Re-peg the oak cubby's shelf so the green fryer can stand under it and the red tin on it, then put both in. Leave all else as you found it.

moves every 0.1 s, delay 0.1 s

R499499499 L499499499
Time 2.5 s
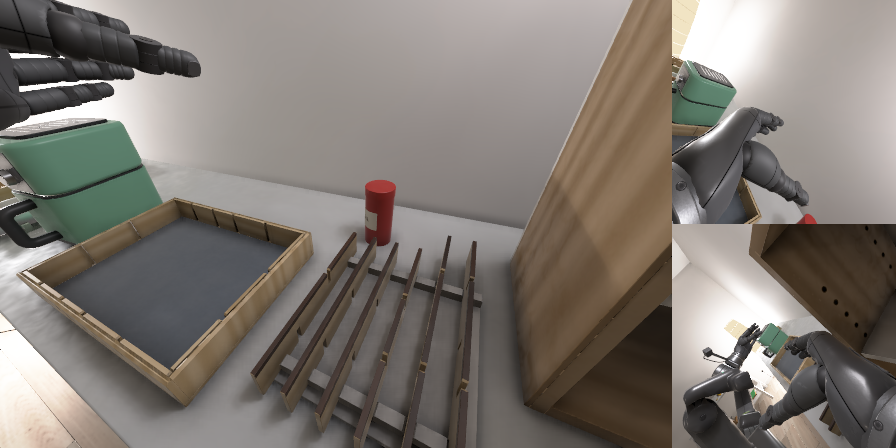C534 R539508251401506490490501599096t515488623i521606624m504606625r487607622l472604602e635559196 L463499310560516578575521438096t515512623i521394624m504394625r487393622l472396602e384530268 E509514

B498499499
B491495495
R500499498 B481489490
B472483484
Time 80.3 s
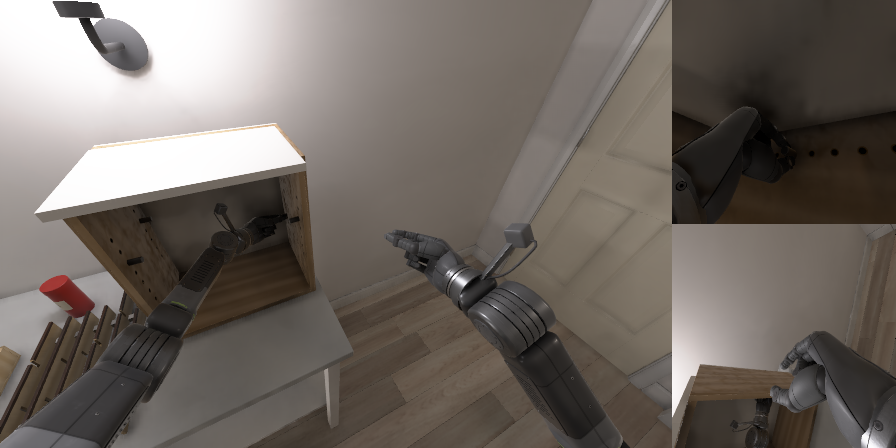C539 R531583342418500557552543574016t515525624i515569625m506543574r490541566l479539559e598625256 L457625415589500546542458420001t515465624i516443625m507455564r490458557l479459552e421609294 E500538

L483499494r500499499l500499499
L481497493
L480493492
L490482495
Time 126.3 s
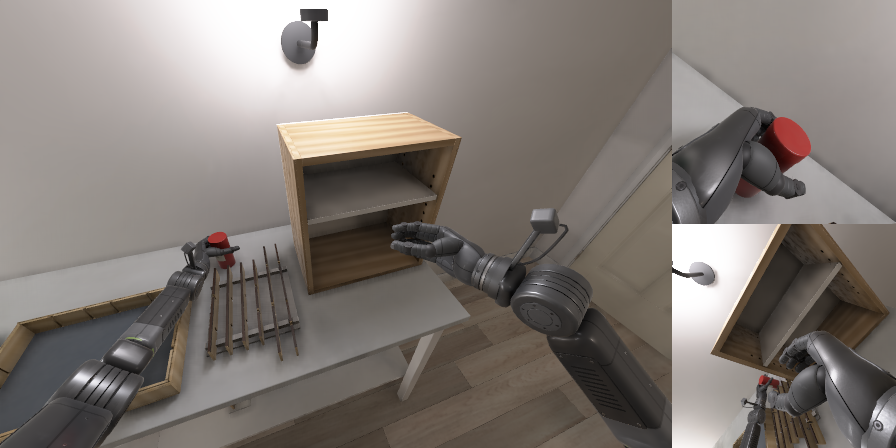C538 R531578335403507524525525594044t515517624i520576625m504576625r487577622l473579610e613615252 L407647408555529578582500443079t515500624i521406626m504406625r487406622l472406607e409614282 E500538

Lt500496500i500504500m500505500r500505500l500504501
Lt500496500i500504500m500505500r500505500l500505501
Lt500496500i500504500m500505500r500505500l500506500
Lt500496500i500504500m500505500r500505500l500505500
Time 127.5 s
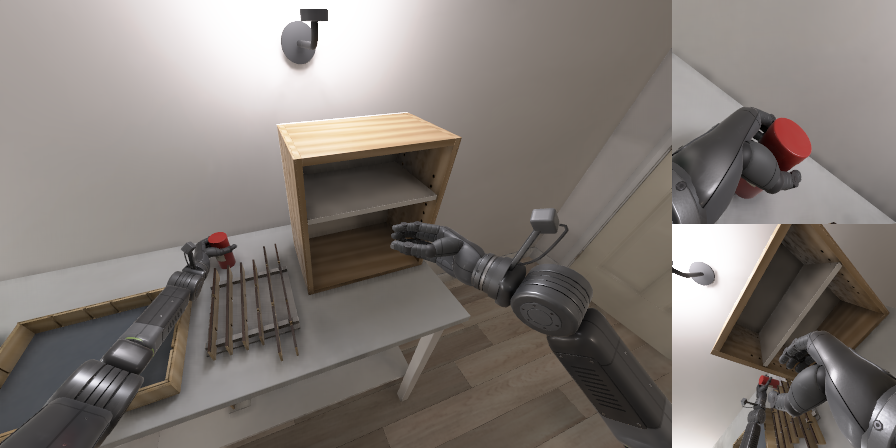C538 R531578335403507524525525594044t515517624i520576625m504576625r487577622l473579610e613615252 L406647408555529578582500443048t515487624i521422626m504425625r487425622l472424609e409614282 E500538

Li500506500m500505500r500505500
Li500506500m500505500r500505500
Li500506500m500505500r500500499
Li500506500m500505500r500499500
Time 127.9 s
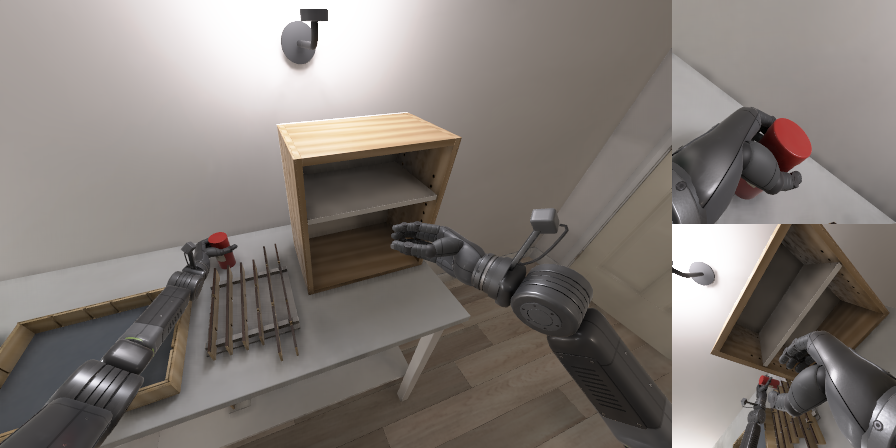C538 R531578335403507524525525594044t515517624i520576625m504576625r487577622l473579610e613615252 L406647408555529578582500443043t515488624i521429626m504431625r487430622l472423609e409614282 E500538

Li500506500m500505500
Li500506500m500505500
Li500506500m500505500
Li500500499m500505500
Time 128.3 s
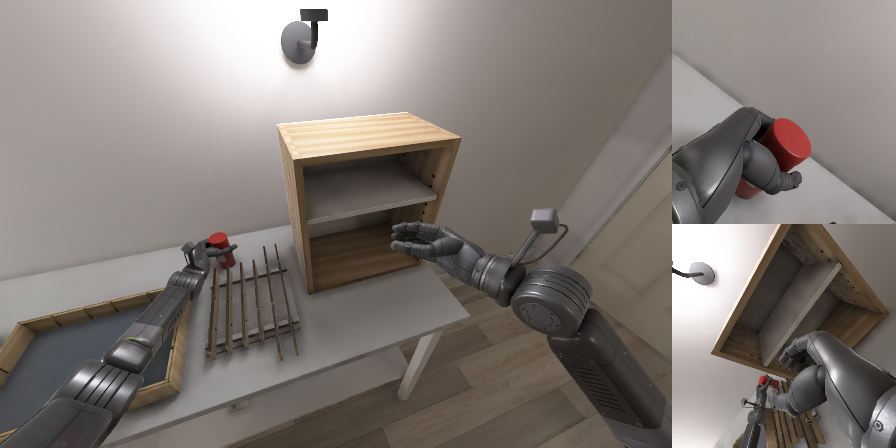C538 R531578335403507524525525594044t515517624i520576625m504576625r487577622l473579610e613615252 L406647408555529578582500443037t515489624i521436626m504437625r487429622l472423609e409614282 E500538

Lt500492500i500503499m500500499r500501500
Lt501484499i500506498m500501499r500502499l500501500
Lt501478497i500510497m501503498r500503499
Li500512497m501506498
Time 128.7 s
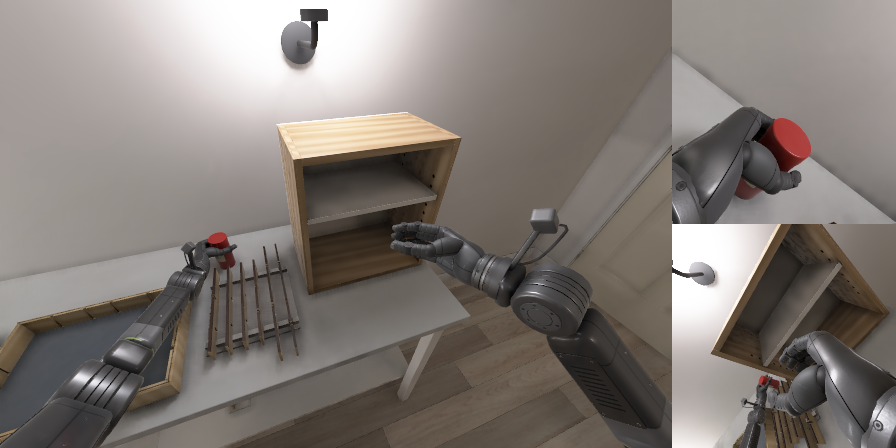C538 R531578335403507524525525594044t515517624i520576625m504576625r487577622l473579610e613615252 L406647408555529578582500443034t515486624i521437625m504438625r487430622l472423609e409614282 E500538

Lm500506497l500502500
Lt501485498r501503499
Li499512496
hold
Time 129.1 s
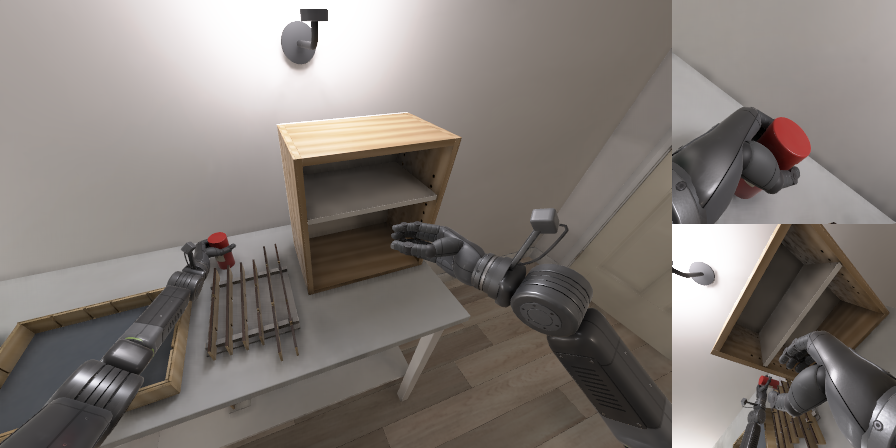C538 R531578335403507524525525594044t515517624i520576625m504576625r487577622l473579610e613615252 L406647408555529578582500443029t515482624i521438625m504439625r487430621l472424609e409614282 E500538

hold
Li499510497r500502500l501502500
hold
hold
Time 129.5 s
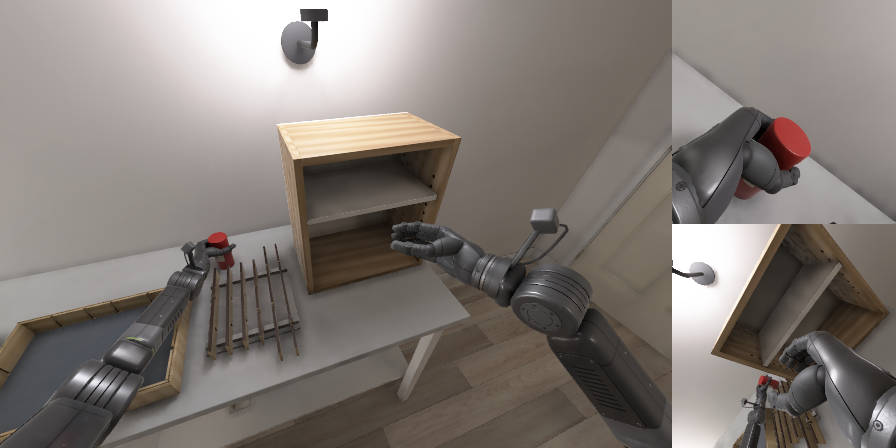C538 R531578335403507524525525594044t515517624i520576625m504576625r487577622l473579610e613615252 L406647408555529578582500443028t515483624i520439624m504440625r488431621l473425609e409614282 E500538

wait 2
L500498499
L500491498
L500482495
L504473485500501500500
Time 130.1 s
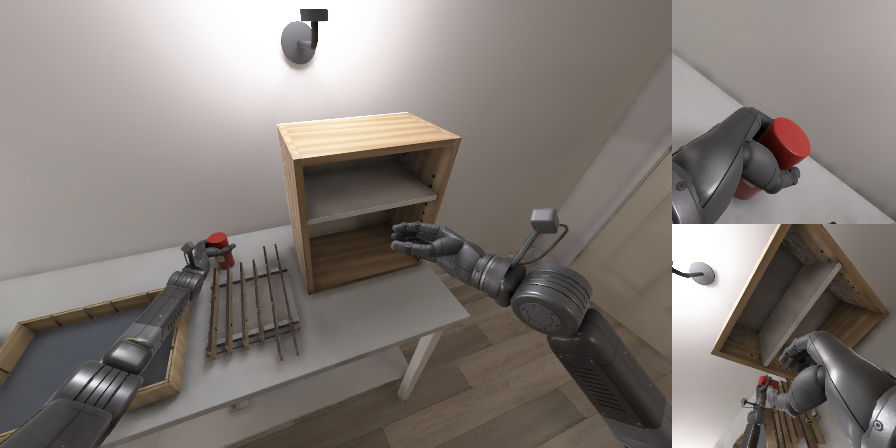C538 R531578335403507524525525594044t515517624i520576625m504576625r487577622l473579610e613615252 L406647408555529578582500443028t515482624i520438624m504440625r488431621l473425609e408614281 E500538

L508471473e485515466
L513469464e487518459
L517468463e492516462
L523465467e496513469
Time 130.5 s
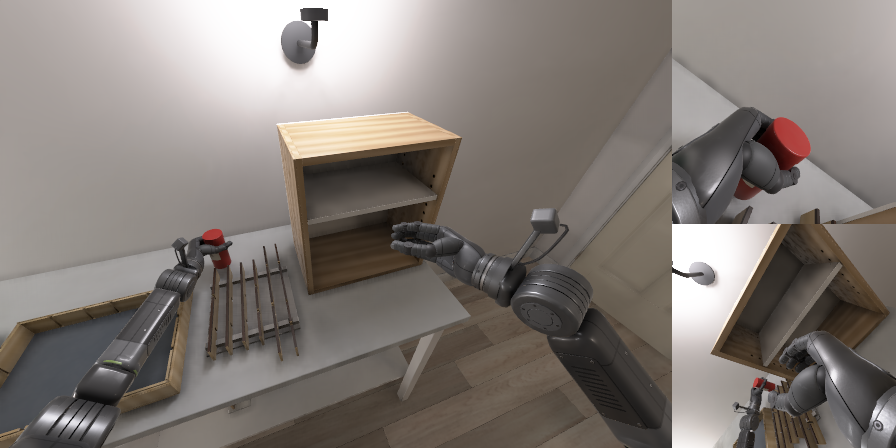C538 R531578335403507524525525594044t515517624i520576625m504576625r487577622l473579610e613615252 L409637399555530578582500442028t515482624i520438624m504440625r488431621l473425609e403620269 E500538

L527463473
L531463478500501500500
L532462480
L532462481500502500500t500485498i500509498r500502500l499501500
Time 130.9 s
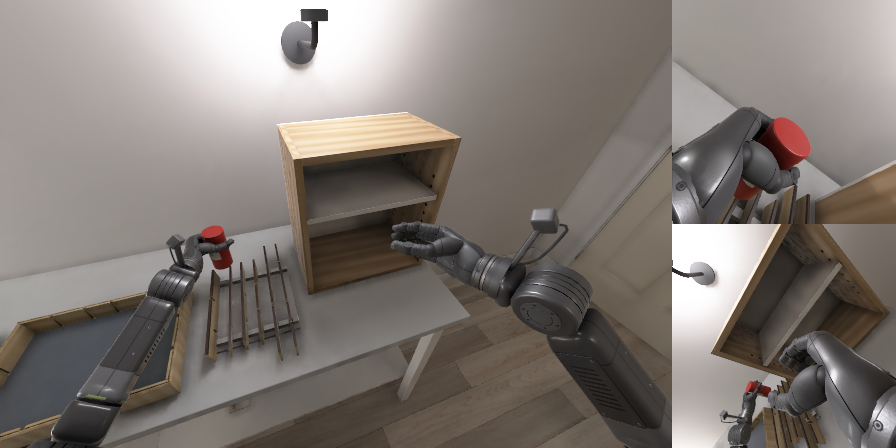C538 R531578335403507524525525594044t515517624i520576625m504576625r487577622l473579610e613615252 L419623388555530578582500442028t515482624i520438624m504440625r488431621l473425609e403624260 E500538

L532462480e502502498
L532463480e503501501
L532462480i500511497r500503499l500502500
L531461481501502500500
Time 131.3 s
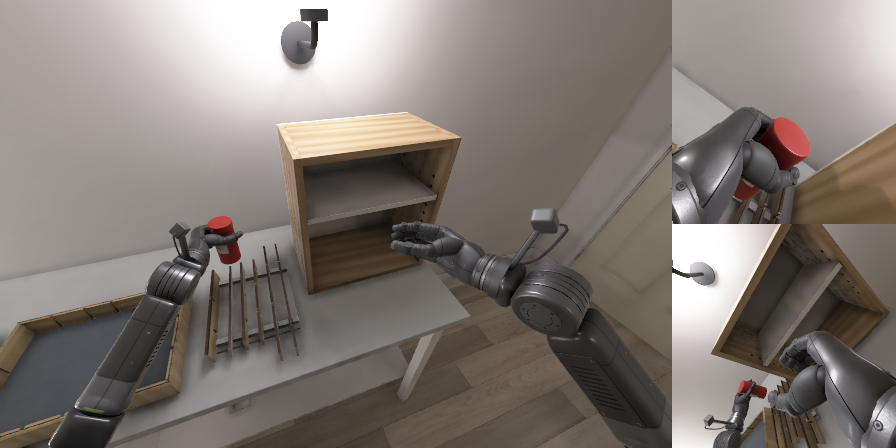C538 R531578335403507524525525594044t515517624i520576625m504576625r487577622l473579610e613615252 L431609380556530577581500441029t515482624i520438625m504440625r488431622l472425609e405626258 E500538

L531462481
L531463480500502500500
L531463480e509497519
L531462480e510495522
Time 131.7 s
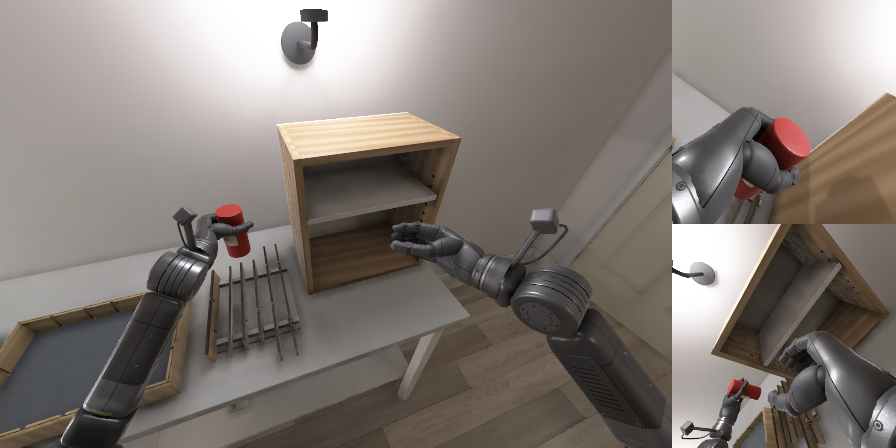C538 R531578335403507524525525594044t515517624i520576625m504576625r487577622l473579610e613615252 L443594372557529576580500440029t515482624i520438625m504440625r488432621l472425609e409627262 E500538

L530463481500501500500e513495525
L529464482e516494526
L526469484500502500500e516493526
L520474487e513493521
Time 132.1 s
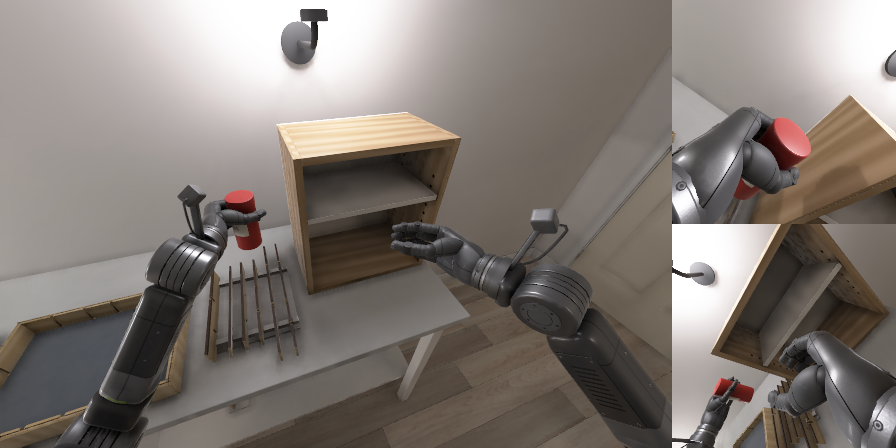C538 R530578335403507524525525594044t515517624i520576625m504576625r487577622l473579610e613615252 L455580364558530576579500439029t515482624i520438625m504440625r488432621l472425609e414625271 E500538

L514482490
L507490495
L503496498
hold
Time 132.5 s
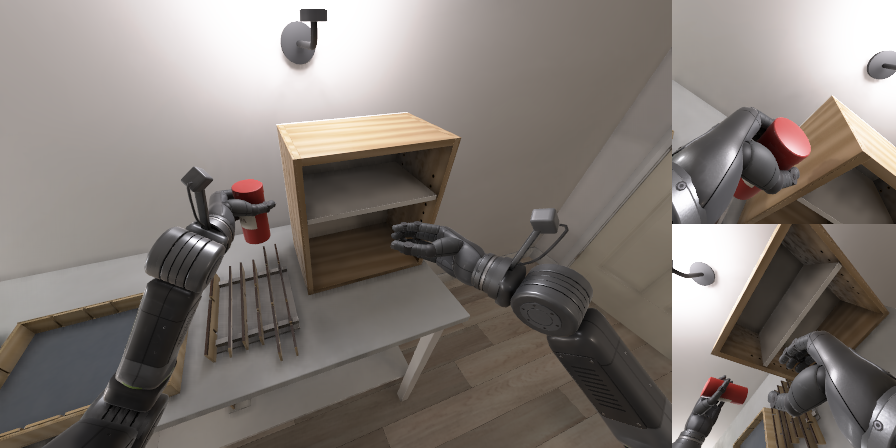C538 R530578335403507524525525594044t515517624i520576625m504576625r487577622l473579610e613615252 L462572360559529575579500438029t515482624i520438625m504440624r488432621l472425609e418622278 E500538

L499499499
hold
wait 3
L498499499
Lt502485498i500510497m501504499r499502499l501502500
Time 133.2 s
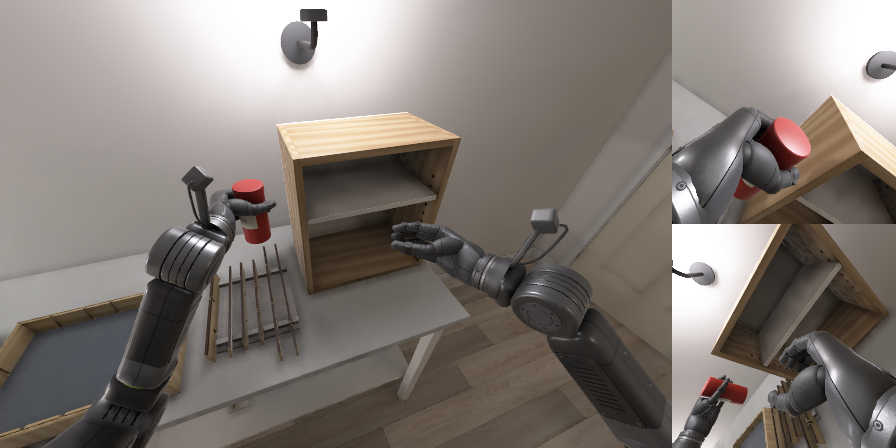C538 R530578335403507524525525594044t515517624i520576625m504576625r487577622l473579610e613615252 L462572360559529575579500438029t515482624i520438625m504440625r488432621l472425609e418623278 E500538

L499499499
hold
hold
B500498501
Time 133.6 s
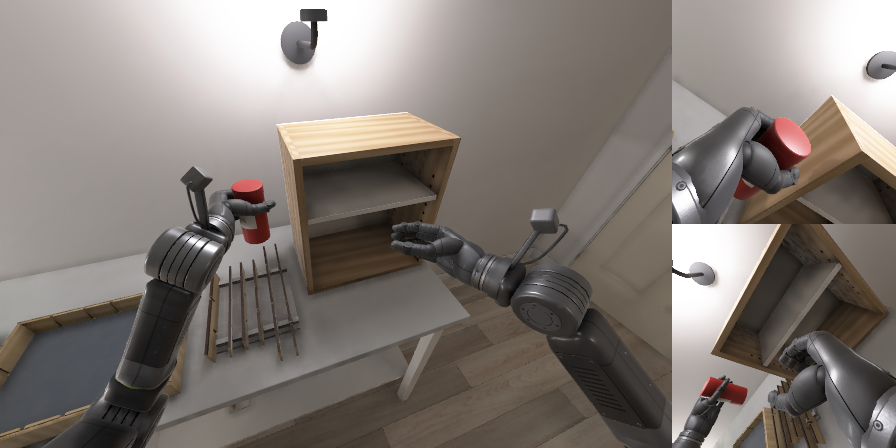C538 R530578335403507524525525594044t515517624i520576625m504576625r487577622l473579610e613615252 L462572360559529575579500438028t515482623i521438625m504440625r487432621l473425609e418623278 E500538

B499491505
B497481510
B495471515
B494462520
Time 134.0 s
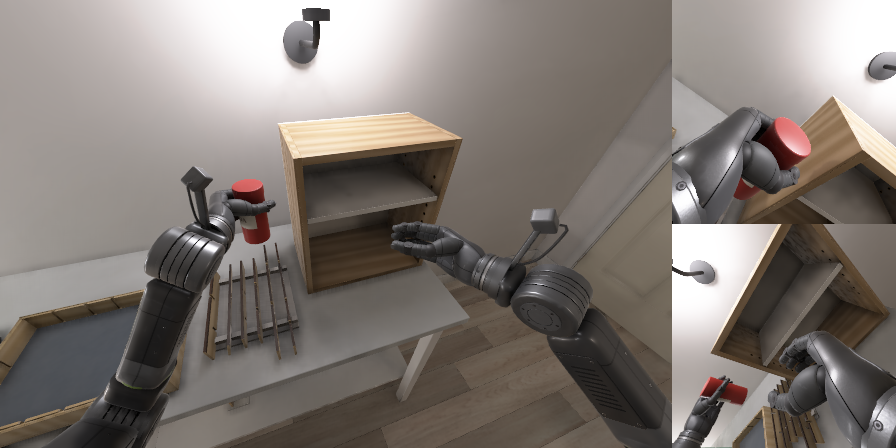C539 R531578335403507524525525594044t515517624i520576625m504576625r487577622l473579610e614615252 L462573360559529575578500438028t515482623i521438625m504440625r487432621l473425609e419623278 E500538

B494454524
B493446529
B492441532
B492437534
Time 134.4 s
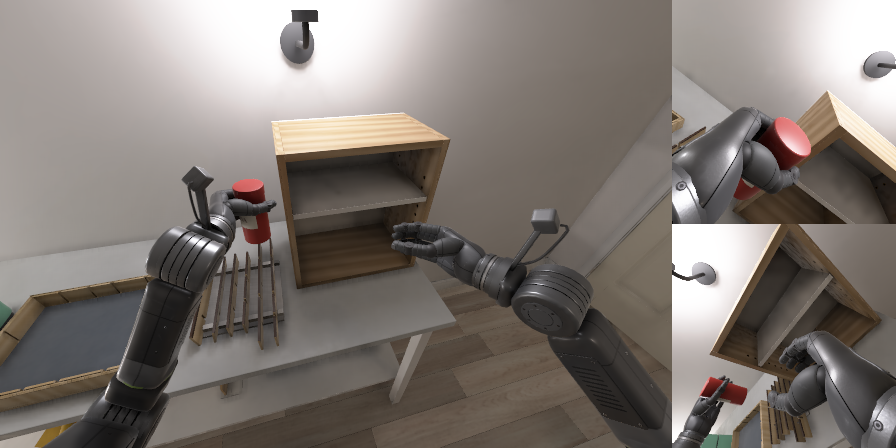C538 R531578335403507524525525594044t515517624i520576625m504576625r487577622l473579610e611615251 L462572360559529575578500438028t515482623i521438625m504440625r487432621l473425609e416623280 E500538

B492437534
B492435534
B492437534
Lt501485498i500509498r501502500l499501500 B492439532
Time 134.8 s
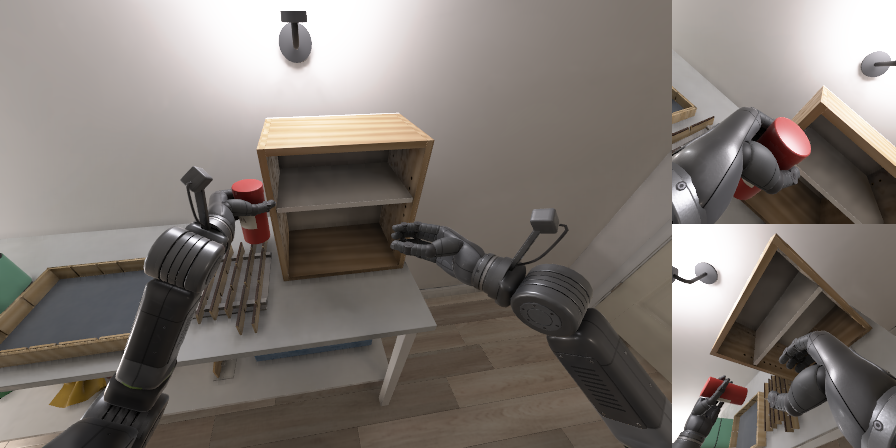C538 R531578335403507524525525594044t515517624i520576625m504576625r487577622l473579610e610615252 L462572360559529575579500438028t515482623i521438625m504440625r487432621l473425609e415623280 E500538

B493444530
B493449527
B494458523
B495466518
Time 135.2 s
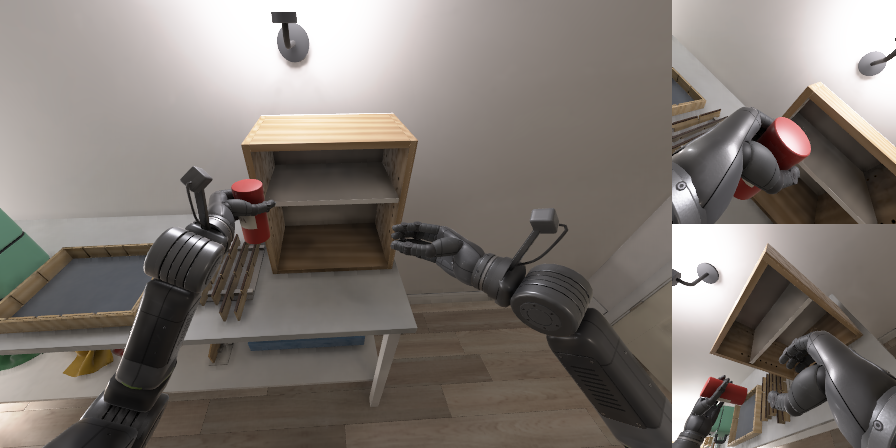C538 R530578335403506524525525594044t515517624i520576625m504576625r487577622l473579610e609615252 L461572360559529575579500438028t515482623i521437625m504440625r488432621l472425609e415623279 E500538

B497476513
B498485508
hold
hold
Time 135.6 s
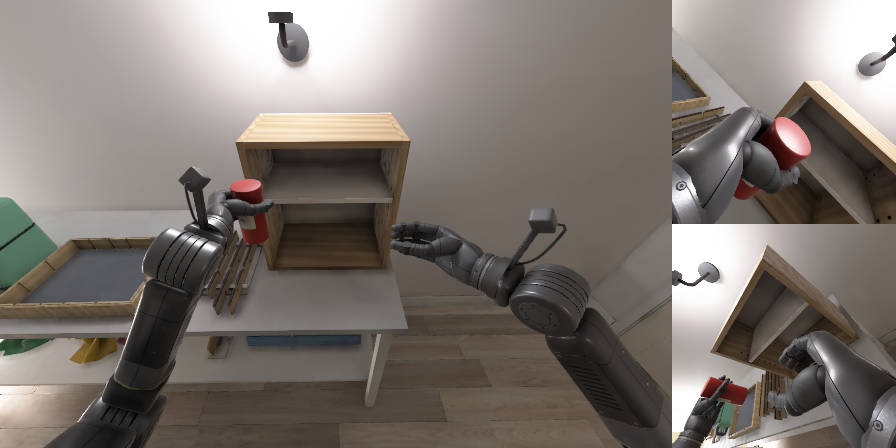C538 R530578335403507524525525594044t515517624i520576625m504576625r487577622l473579610e611616253 L461572360559529575579500438028t515482623i521437625m504440625r488432621l472425609e416623278 E500538

hold
hold
hold
R501499499 L508498505
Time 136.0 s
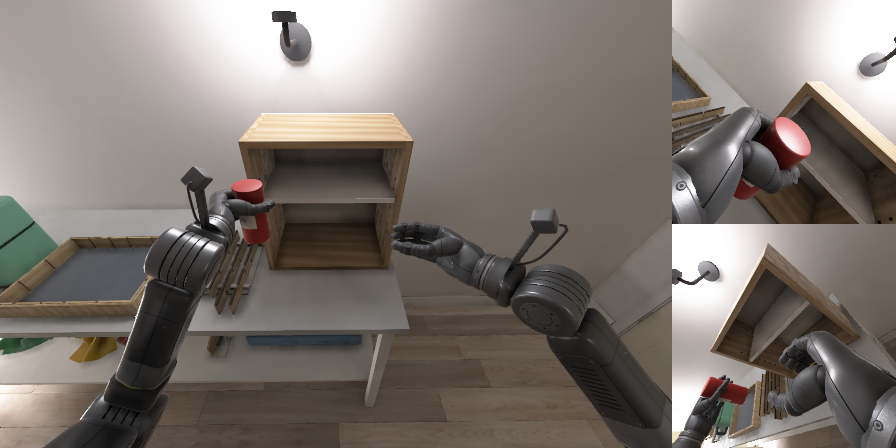C538 R531578335403507524525525594044t515517624i520576625m504576625r487577622l473579610e613615252 L462572360559529575578500438028t515482623i521437625m504440625r488432621l472425609e418623278 E500538

L515499511501500500500
L524499519501500499500
L530499524501499499500
L536499528502499498500e528493520
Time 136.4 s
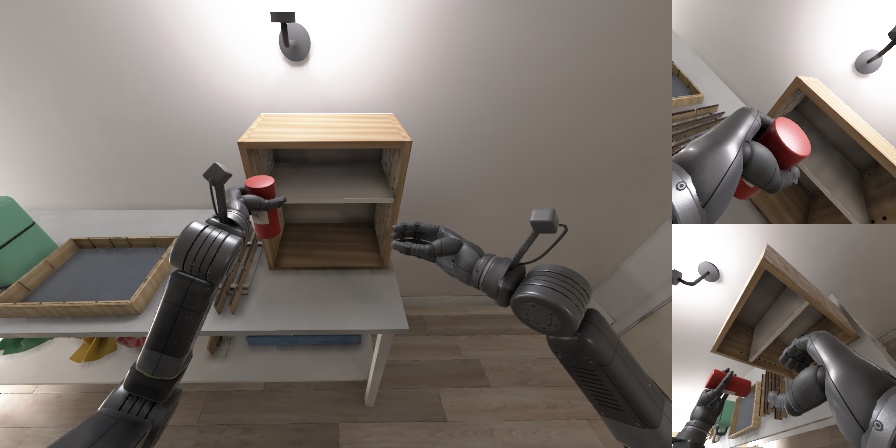C538 R530578335403507524525525594044t515517624i520576625m504576625r487577622l473579610e613616253 L468572366559528575579500438028t515482623i521437625m504440625r488432621l472425609e423622281 E500538

L539499530e516485523
L540499531502500499500r500503499l501502500e507477527
L539498531502500499500e506473529
L536499533502499498500e505470529
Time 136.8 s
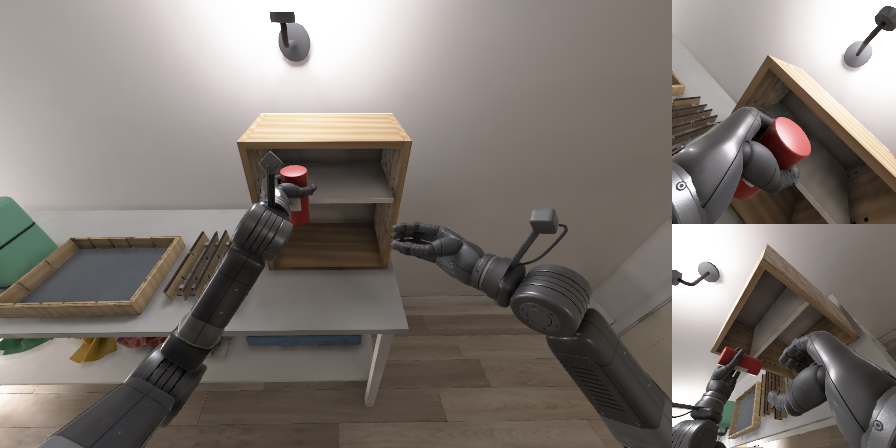C538 R530578335403507524525525594044t515517624i520576625m504576625r487577622l473579610e612616252 L484573378559525576579500439028t515482623i521437625m504440625r488432621l473425609e430617290 E500538

R499499499 L530498536e508470527
L518498542501500499500e510474522
L507499546e512479517
L499499550e513479516
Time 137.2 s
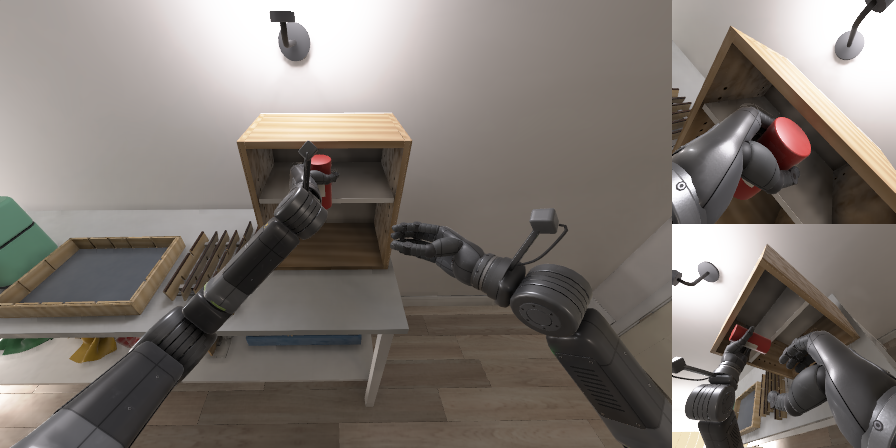C538 R530578335403507524525525594044t515517624i520576625m504576625r487577622l473579610e612616252 L495572394559523577579500439028t515482623i521437625m504440625r487432621l473425609e434606300 E500538

L497498549e514477515
L496498546e515476514
L496498540e515477513
L497500530e512483509
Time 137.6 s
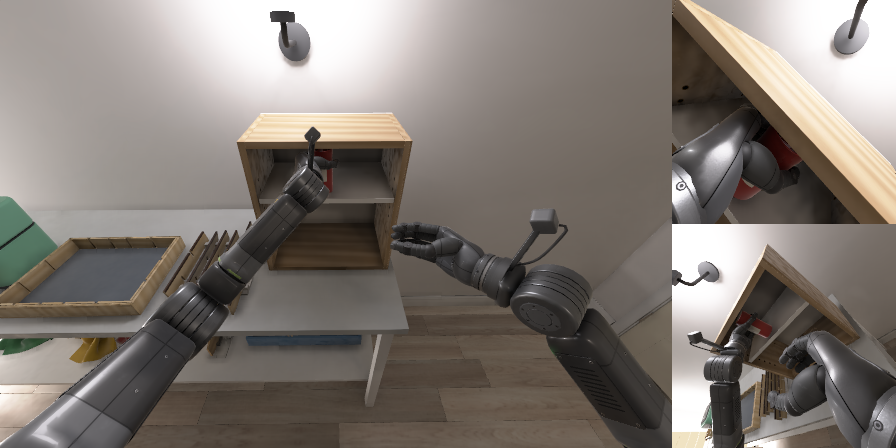C538 R530578335403507524525525594044t515517624i520576625m504576625r487577622l473579610e612616252 L495573413560523577579500439028t515482623i521437625m504440625r487432621l473425609e440597306 E500538

L497502519e509489506
L497504509
L497505502
L498504499
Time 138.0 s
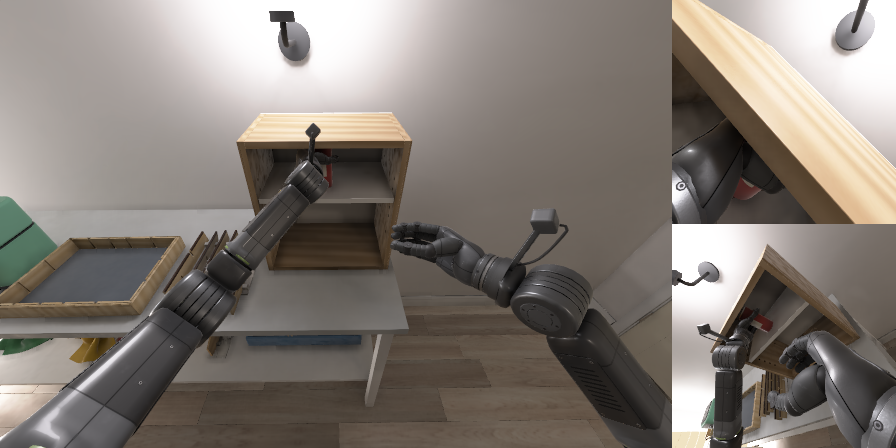C539 R530578335403507524525525594044t515517624i520576625m504576625r487577622l473579610e612616252 L495574420559523577579500439028t515482623i521437625m504440625r487432621l473425609e443592308 E500538

L498502498
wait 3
L499499499500500500500
hold
hold
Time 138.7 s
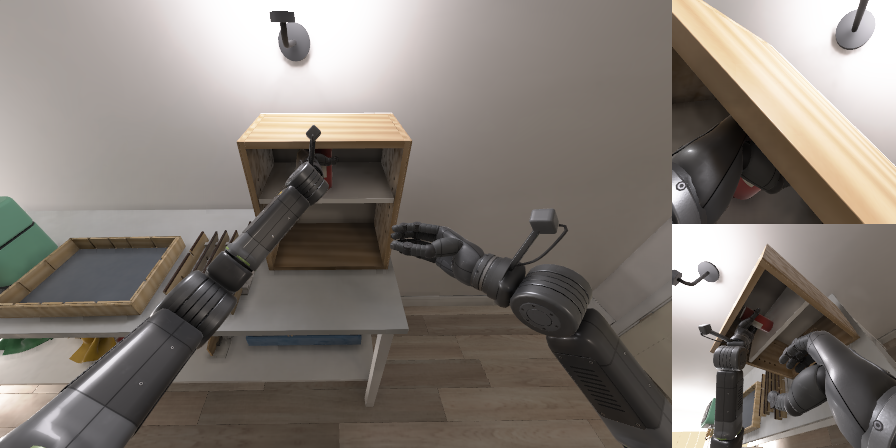C538 R530578335403507524525525594044t515517624i520576625m504576625r487577622l473579610e612616252 L495574420559523577579501439028t516482623i521437625m504441625r487432621l473425609e444593308 E500538

Lt500486498l499501500
L499498499
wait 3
Lt500490499i500507498m500502498r500502500
Lt500497500i500502500m500501500r500501500l500501500
Lt500501500i500499500m500499500r500499500l500499500
Lt500501500i500499500m500499500r500498500l500498500
Lt500501500i500499500m500498500r500498500l500497500
Lt500501500i500498500m500497500r500497500l500497500
Lt500505500i500492500m500491500r500493500l500494500
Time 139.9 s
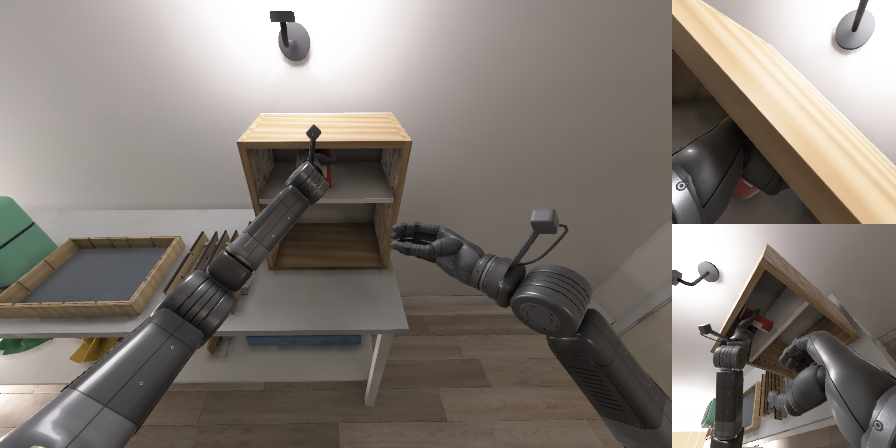C538 R530578335403507524525525594044t515517624i520576625m504576625r487577622l473579610e612616252 L495574420559523577579501439034t515485623i521435626m504438625r487430622l473422609e444593308 E500538

Lt500513500i500480499m500481500r500488500l500490500
Lt500516501i500478500m500479501r500484500l500488499
Lt500517501i500480500m500477500r500483500l500488498
Lt500512500i500487500m500483500r500486500l500492497
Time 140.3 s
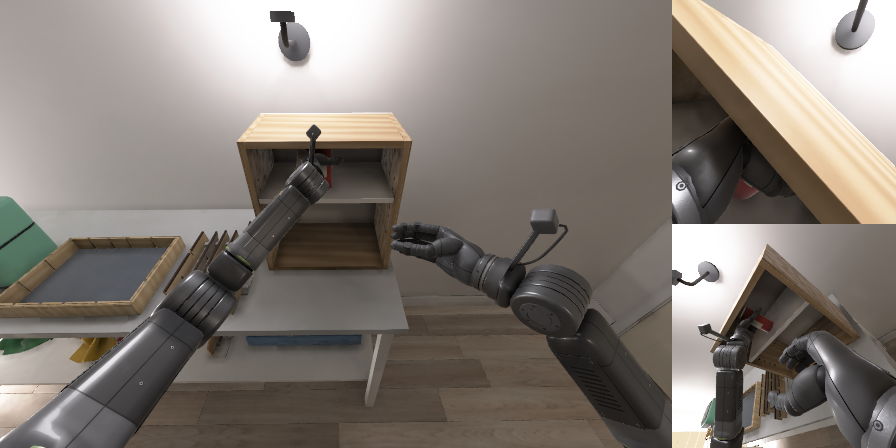C538 R530578335403507524525525594044t515517624i520576625m504576625r487577622l473579610e612616252 L495574420559523577579501439069t515499624i521414625m504418626r487415622l473410609e444592308 E500538

Lt500505500l500495498
Lt500499500
Lt500497500
Lt500496500
